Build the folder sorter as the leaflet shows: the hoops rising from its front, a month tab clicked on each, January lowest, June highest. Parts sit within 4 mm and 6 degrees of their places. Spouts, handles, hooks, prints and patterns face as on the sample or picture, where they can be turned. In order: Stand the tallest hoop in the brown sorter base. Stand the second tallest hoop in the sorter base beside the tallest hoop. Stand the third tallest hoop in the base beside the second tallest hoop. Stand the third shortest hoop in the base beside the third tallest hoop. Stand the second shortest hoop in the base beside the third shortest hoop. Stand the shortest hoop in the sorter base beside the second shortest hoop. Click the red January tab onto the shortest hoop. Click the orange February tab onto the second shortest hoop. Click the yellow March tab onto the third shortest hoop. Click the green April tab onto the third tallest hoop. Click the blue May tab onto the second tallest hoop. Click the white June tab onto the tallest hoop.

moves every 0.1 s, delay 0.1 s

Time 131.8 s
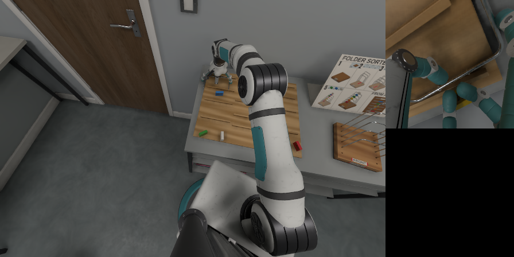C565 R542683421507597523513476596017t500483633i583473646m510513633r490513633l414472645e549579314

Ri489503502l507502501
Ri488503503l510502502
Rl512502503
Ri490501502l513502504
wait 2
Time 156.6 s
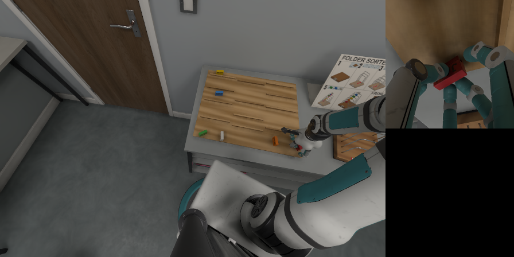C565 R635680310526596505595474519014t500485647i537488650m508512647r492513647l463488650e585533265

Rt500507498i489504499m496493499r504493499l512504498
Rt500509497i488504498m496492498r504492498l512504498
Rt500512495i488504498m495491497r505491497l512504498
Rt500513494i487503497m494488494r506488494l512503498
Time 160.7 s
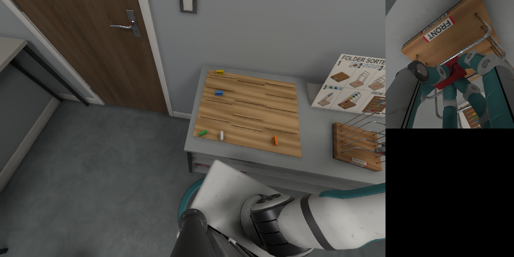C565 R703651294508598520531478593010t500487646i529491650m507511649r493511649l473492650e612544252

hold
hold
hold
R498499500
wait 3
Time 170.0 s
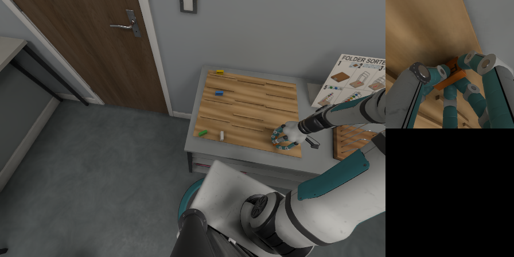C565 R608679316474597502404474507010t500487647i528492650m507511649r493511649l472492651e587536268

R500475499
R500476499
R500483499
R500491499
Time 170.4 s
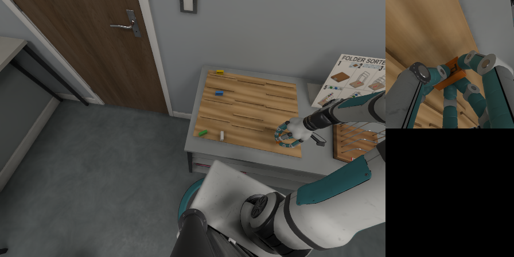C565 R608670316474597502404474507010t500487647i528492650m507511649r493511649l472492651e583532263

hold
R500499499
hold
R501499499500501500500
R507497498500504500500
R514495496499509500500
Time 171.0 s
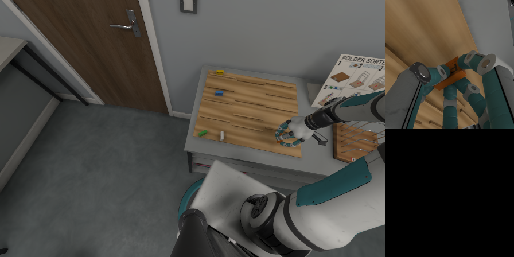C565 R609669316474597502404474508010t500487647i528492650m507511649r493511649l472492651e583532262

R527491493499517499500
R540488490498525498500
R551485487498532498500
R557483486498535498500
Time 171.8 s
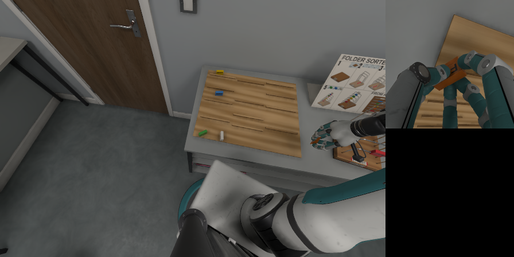C565 R649657308486598515442480579010t500487647i528492650m507511649r493511649l472492651e592533254

R560482486500533498500
R560481486501533498500
R559482487501532498500
R558482488502531498500
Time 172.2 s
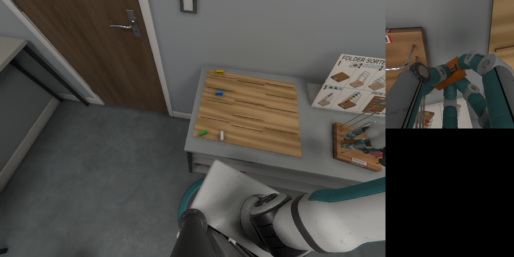C565 R673651303496598520481480596010t500487647i528492650m507511649r493511649l472492651e598535253

R556485490502528498500
R551488493502525498500
R539494499502519498500
R527498504502513499500
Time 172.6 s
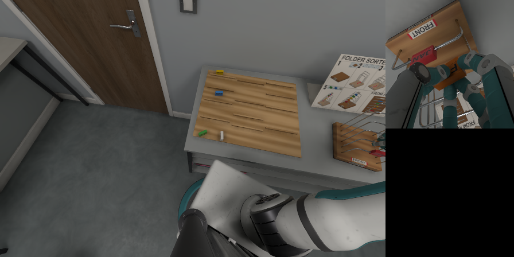C565 R698644299507597522522477595010t500487647i528492650m507511649r493511649l472492651e607540252

R515502507501507499500
R506503506
R500501504
hold
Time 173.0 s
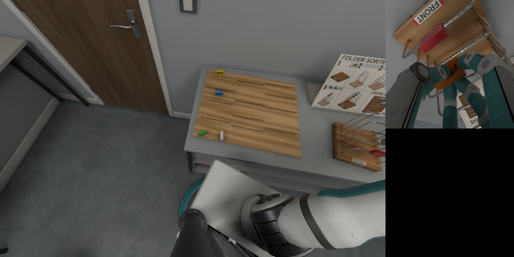C565 R706645302510597522534476591010t500487647i528492650m507511649r493511649l472492651e612544254

hold
hold
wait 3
R498499500
hold
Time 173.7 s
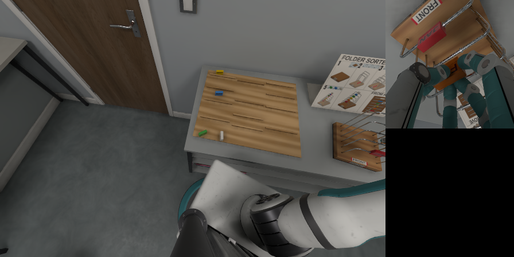C565 R706645302511597522533475591010t500487647i528492650m507511649r493511649l472492651e612544254

hold
hold
R500501500
R500504501499500500500
R499507501
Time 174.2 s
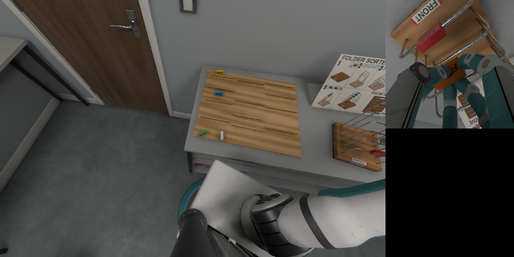C565 R706646302511597522533476591010t500487647i528492650m507511649r493511649l472492651e612544254

R499508501499500500500
R499508500
R499506500
R499505499
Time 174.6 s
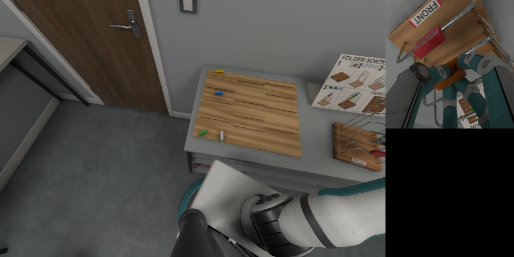C565 R706650303510597521533477591010t500487647i528492650m507511649r493511649l472492651e613546255

R499504498
R499502497
R498501495
R498500495
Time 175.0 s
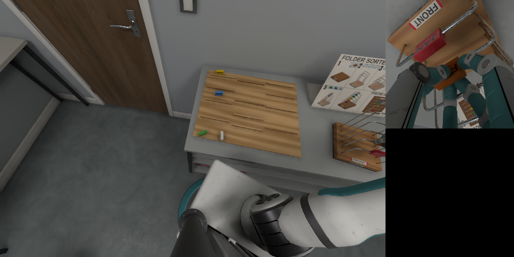C565 R705651302510597521533477591010t500487647i528492650m507511649r493511649l472492650e614546255

hold
R499500498
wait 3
Rt500489499i509497500m504506501r495506501l491497500
Ri507497499m505506501l493498499
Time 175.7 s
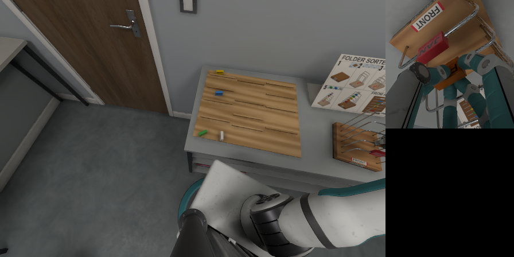C565 R705651301510597521534477591010t500487647i528492650m507511649r493511649l472492651e613545255

Rt500490498i507498499l493498499
Rt500487499i508497499m504505500r495506500l492497499
Rt500494500i507497499l493497498
Rt500498501i505498498m502503499r498503499
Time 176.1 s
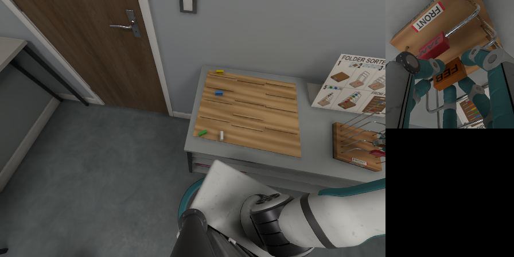C565 R705651301510597521533477591028t500475645i535489649m512517650r488517650l465489649e613546255

Rm501501498r500500498l497499498
Ri501499499l498499499
Ri501499499m500499498
Rr500500499
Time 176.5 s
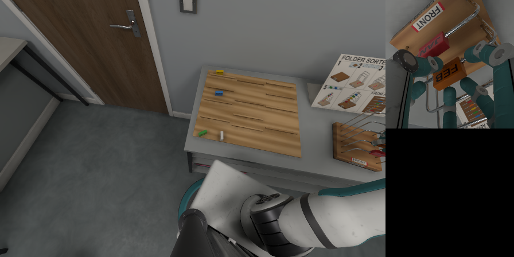C565 R705651301510597521533477591031t500473646i541487647m513518647r487518647l459487647e613545255

Rm500500499
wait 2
R499497499
R499496500
R500492500
R498489500l500500499
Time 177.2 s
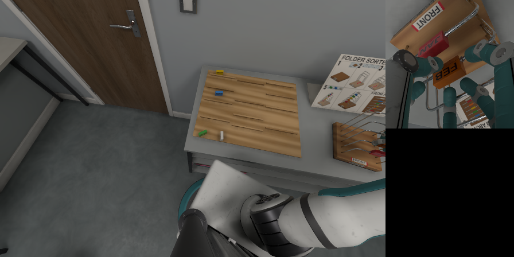C565 R705650301510597521533477591032t500473646i541487647m513518647r487518647l459487647e613545255

R493485502499500500500
R486483507499499501500
R475484517499498503500
R465488526498498504500
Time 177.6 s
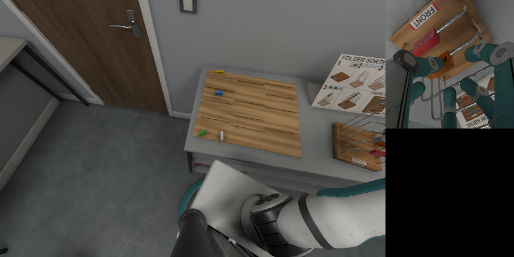C565 R699643305508598520532479592032t500473646i541487647m513518647r487518647l459487646e608542255

R457493535497497505500
R452496540496496505500
R450497541496495505500
R449498541497494505500
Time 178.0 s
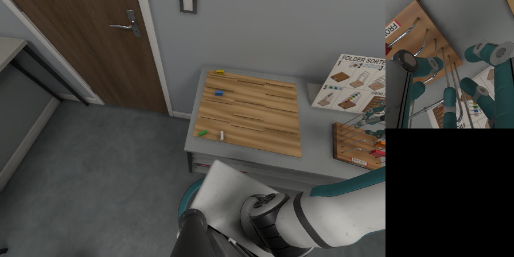C565 R679641322501599514529486595032t500473646i541487647m513518647r487518647l459487646e601539261

R450499542497494504500
R450500542496495503500
R450502541496495502500
R450505541497494502500
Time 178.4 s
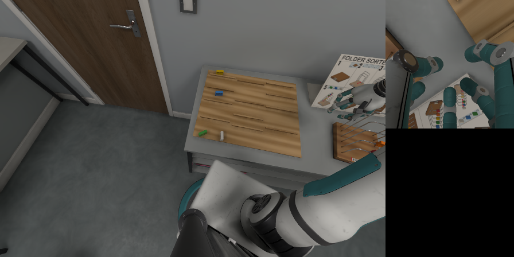C565 R657642340496600508521493597032t500473646i541487647m513518647r487518647l459487646e594539268

R451508541498494502500
R451510541498495501500
R451510541498495500500
R450511540498495500500
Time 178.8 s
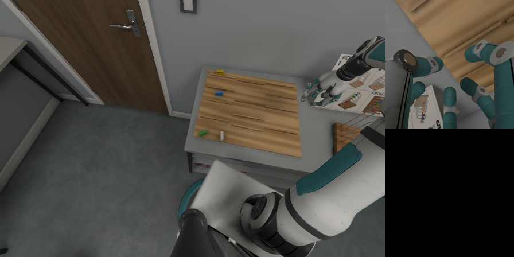C565 R635646358494600503513497599032t500473646i541487647m513518647r487518647l459487646e588542278

R451511540499496500500
R451511540500496499500
R451511540500496499500
R451511540501496499500
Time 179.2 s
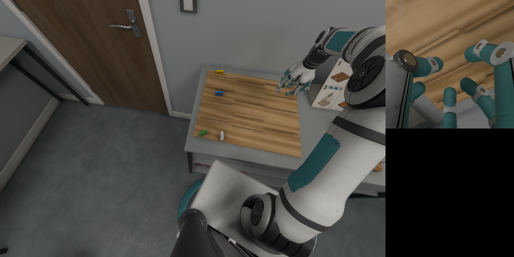C565 R616651374495600501507499600032t500473646i541487647m513518647r487518647l459487646e584545286

R452511540502497499500
R452510540502497498500
R451511540502497498500
R451511540503498499500
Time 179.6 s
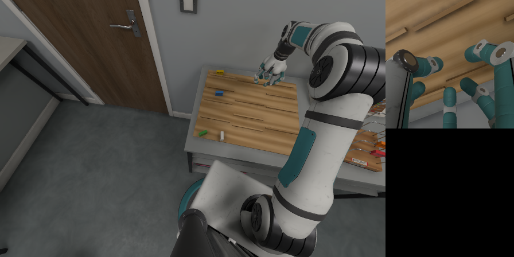C565 R592657394499600502502498600032t500473646i541487647m513518647r487518647l459487646e574556300

R451511539505499499500
R452510539506499499500
R452510539506499499500
R452511540506499499500
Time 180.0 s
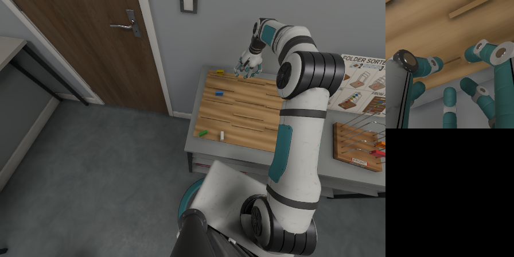C565 R573661410500600508500492600032t500473646i541487647m513518647r487518647l459487646e567564307

R452512539507500500500
R456513536508501500500
R465513528508501500500
R475513520506500501500
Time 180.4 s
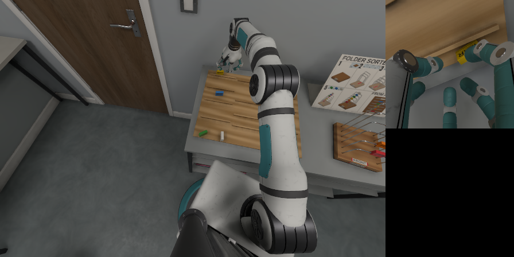C565 R552668428501598519501481598032t500473646i541487647m513518647r487518647l459487646e556583317

R487510511504500501500
R495508504
R499503500
hold
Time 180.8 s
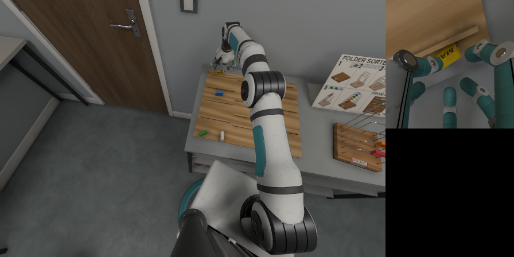C565 R548672432501598522501478598032t500473646i541487647m513518647r487518647l459487646e554589318

hold
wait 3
R502499498
R502498497
hold
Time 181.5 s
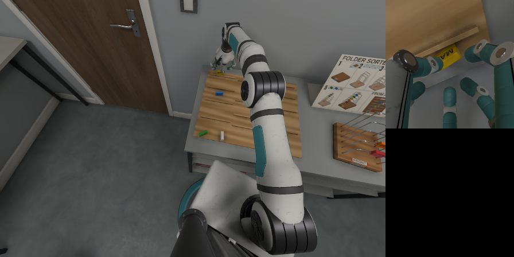C565 R548672432501598522501478598032t500473646i541487647m513518647r487518647l459487646e555588318

R501498498
hold
hold
R500503499
R499508499
